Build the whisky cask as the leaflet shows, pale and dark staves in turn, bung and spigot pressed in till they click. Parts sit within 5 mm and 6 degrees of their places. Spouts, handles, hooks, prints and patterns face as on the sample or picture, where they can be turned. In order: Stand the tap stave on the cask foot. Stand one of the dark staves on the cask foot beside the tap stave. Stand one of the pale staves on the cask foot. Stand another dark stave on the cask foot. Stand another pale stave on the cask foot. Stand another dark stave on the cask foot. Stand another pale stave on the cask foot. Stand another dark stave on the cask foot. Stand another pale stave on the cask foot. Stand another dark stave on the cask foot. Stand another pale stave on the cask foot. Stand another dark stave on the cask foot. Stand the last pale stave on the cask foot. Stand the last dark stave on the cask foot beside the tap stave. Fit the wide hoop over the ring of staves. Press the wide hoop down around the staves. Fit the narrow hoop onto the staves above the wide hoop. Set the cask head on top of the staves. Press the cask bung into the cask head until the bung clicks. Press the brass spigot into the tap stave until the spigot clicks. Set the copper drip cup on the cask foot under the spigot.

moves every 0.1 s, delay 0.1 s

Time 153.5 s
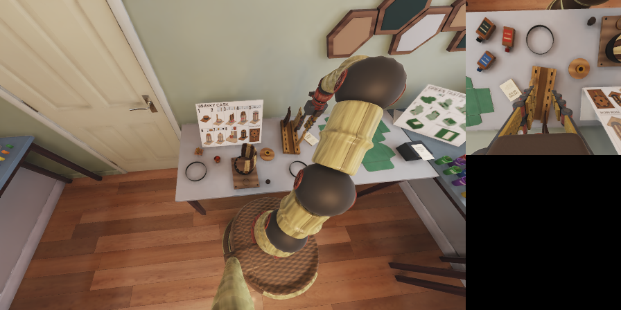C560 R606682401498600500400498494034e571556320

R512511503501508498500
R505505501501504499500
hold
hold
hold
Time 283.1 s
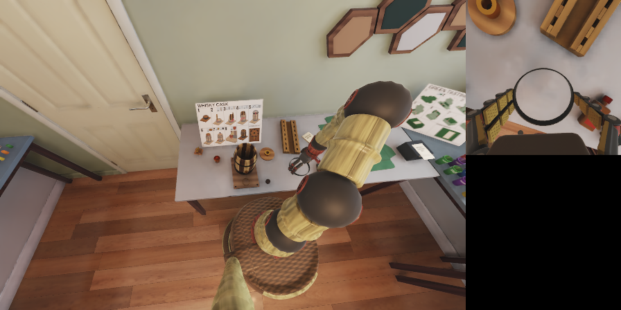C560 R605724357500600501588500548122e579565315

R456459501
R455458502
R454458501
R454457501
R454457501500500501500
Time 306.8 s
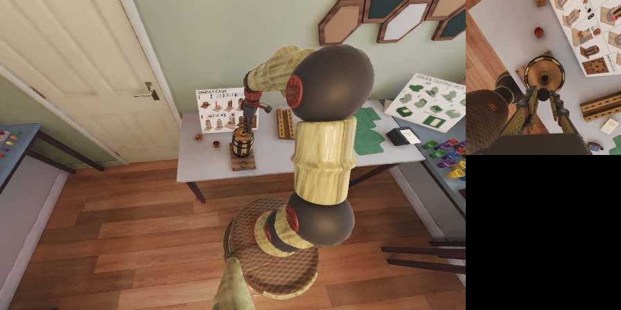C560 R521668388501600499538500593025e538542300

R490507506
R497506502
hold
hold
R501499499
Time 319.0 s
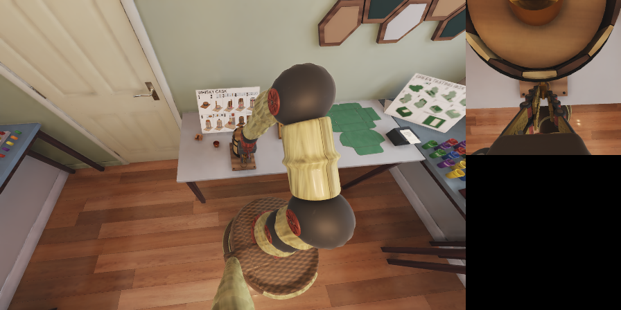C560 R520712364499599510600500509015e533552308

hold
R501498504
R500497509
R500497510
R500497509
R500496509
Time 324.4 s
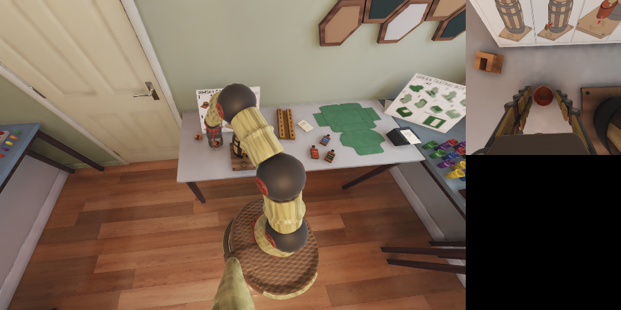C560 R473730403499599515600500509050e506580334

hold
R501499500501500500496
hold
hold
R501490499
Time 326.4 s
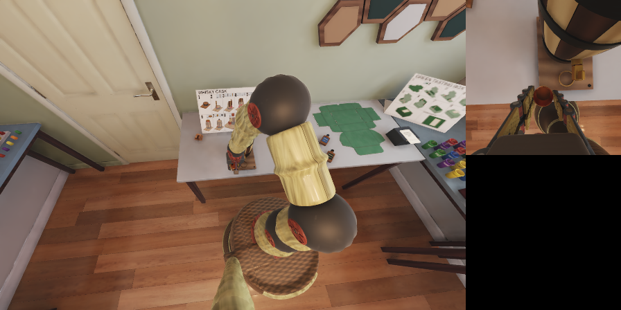C560 R506719353498599516600501509040e524555305

R538504487
R526506501
R513508513
R504507520
R501505516
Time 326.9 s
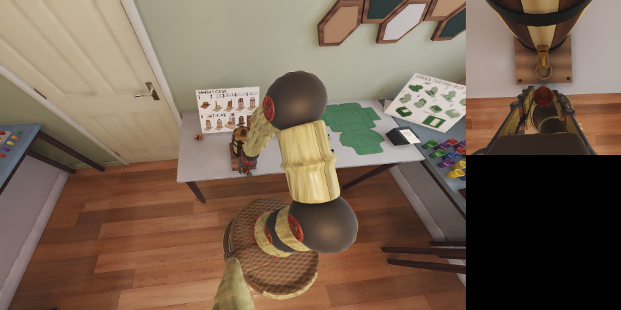C560 R520722352498599515600500509040e531555308

R500501509
hold
hold
hold
R501499500
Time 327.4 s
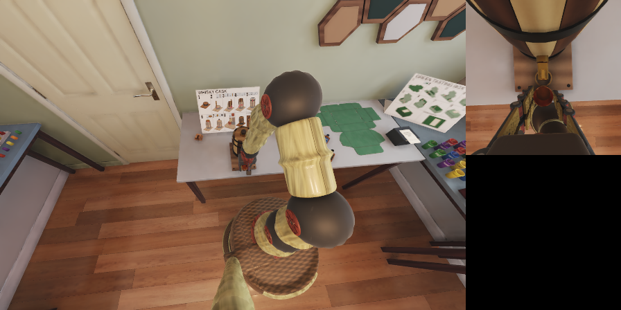C560 R520723356499599516600500509040e531557311

hold
hold
hold
hold
R501499507
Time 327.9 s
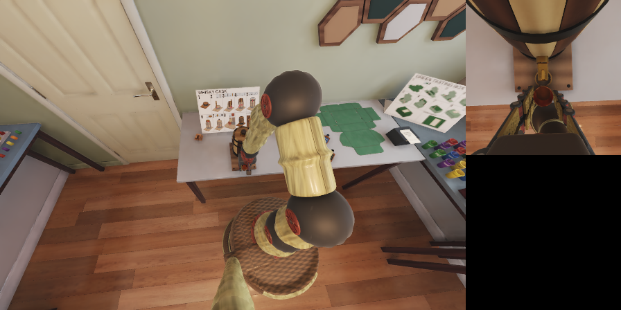C560 R520723356499599516600500509040e531557311

R501500515500500501500
R500501520
R501503520
R501504513
R501506504
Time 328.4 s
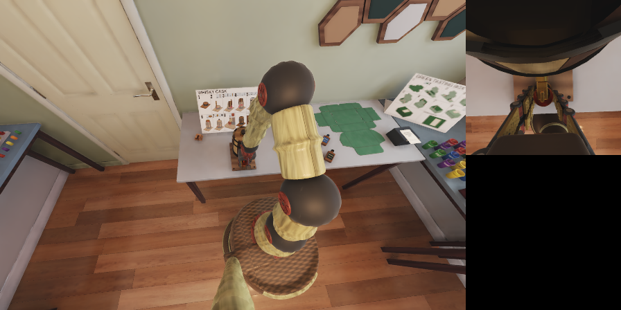C560 R520725363498599515600501509040e530557319

R501506500
R501504499
R501502499
hold
hold
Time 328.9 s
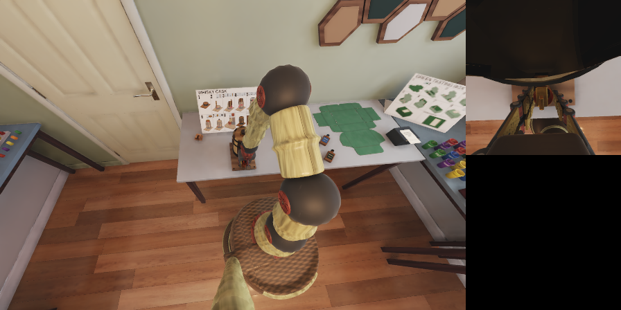C560 R520728364498599516600501509040e530560321

hold
R501499499500500500518
hold
hold
hold
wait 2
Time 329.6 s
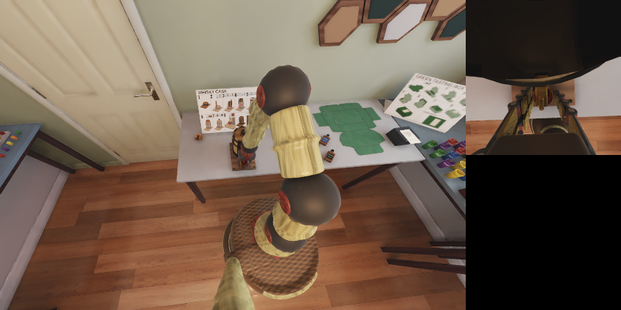C560 R520728364498599516600501509050e530560321

hold
hold
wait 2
R501490496
R502479490
R503467481
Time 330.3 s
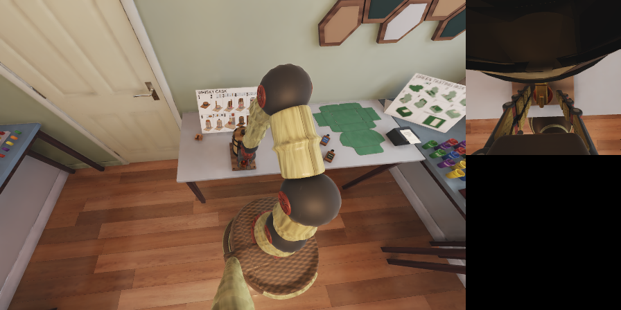C560 R520725363498599516600501509058e530559320

R504460471
R504457464
R504458462
R504466467
R503475475
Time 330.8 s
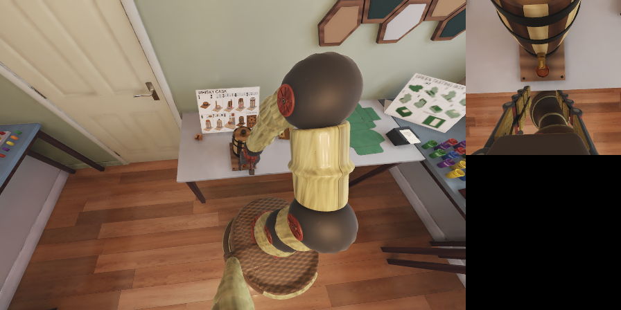C560 R522706348498599517600501509058e534543299

R502485486
R501491493
R501496497
hold
hold
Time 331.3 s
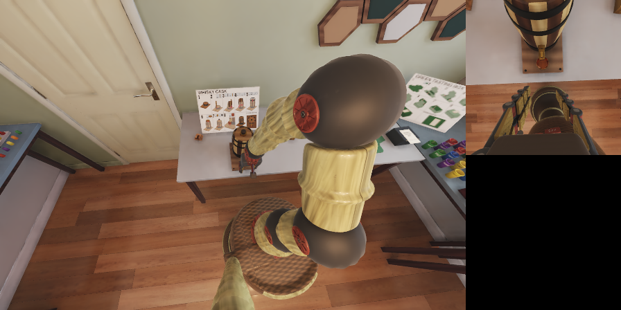C560 R522700342498599516600501509058e537538288

hold
hold
hold
hold
hold
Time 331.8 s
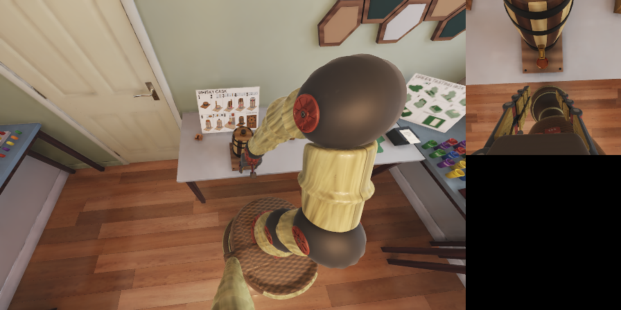C560 R522700342498599516600501509058e537538288

hold
hold
hold
hold
hold
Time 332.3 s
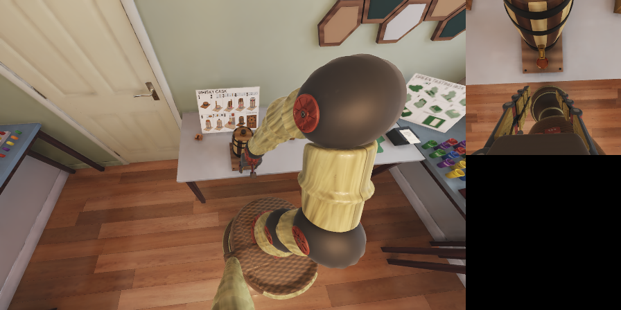C560 R522700342498599516600501509058e537538288

done
